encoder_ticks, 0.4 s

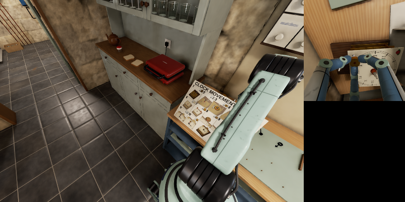R joints 87 52 67 9 61 -140, 15 -636 932, 0 1 -100, 66 75 1, 18, tips 0 -17 146, 16 9 146, -14 8 146. Torso joints 281. Base. Camera 32 160 1529, 51 -42 -75, -64 -77 0
3041,2644,2813,2148,2741,453,18,0,-17,146,16,9,146,-14,8,146,281,0,0,2048

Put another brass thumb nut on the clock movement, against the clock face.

3041,2655,2805,2150,2737,452,3,0,-6,141,-1,1,137,1,2,138,281,0,0,2048
